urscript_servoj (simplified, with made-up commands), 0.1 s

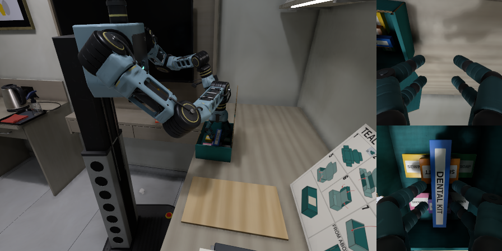R joints 44 6 -68 83 43 -96 77, 418 30 909, 0 0 -100, 98 -21 0, 35, tips 18 -26 131, 19 26 131, -19 26 131, -19 -26 131. L joints 14 57 -28 132 44 -86 -48, 426 232 1011, 37 -6 -93, 14 99 0, 40, tips 19 28 131, 19 -28 131, -19 -28 131, -19 28 131. Torso joints 822. Base. Camera 311 -790 1389, -3 89 -46, 100 2 -2
right: servoj([0.7735, 0.1045, -1.1869, 1.4424, 0.7461, -1.6709, 1.3473])
right: rq_move(174)
right: set_thumb([0.018, -0.026, 0.131])
right: set_index([0.019, 0.026, 0.131])
right: set_middle([-0.019, 0.026, 0.131])
right: set_ring([-0.019, -0.026, 0.131])
left: servoj([0.2471, 0.9999, -0.4934, 2.3076, 0.7719, -1.5096, -0.8451])
left: rq_move(164)
left: set_thumb([0.019, 0.028, 0.131])
left: set_index([0.019, -0.028, 0.131])
left: set_middle([-0.019, -0.028, 0.131])
left: set_ring([-0.019, 0.028, 0.131])
set_torso([0.822])
set_base([0.000, 0.000, 0.0000])

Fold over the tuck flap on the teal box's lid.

right: servoj([0.8128, 0.1301, -1.1854, 1.5399, 0.7718, -1.7511, 1.3049])
right: set_middle([-0.019, 0.025, 0.131])
left: servoj([0.2467, 1.0002, -0.4927, 2.3079, 0.7727, -1.5091, -0.8449])
left: rq_move(165)
left: set_thumb([0.019, 0.027, 0.131])
set_base([0.000, 0.000, -0.0001])
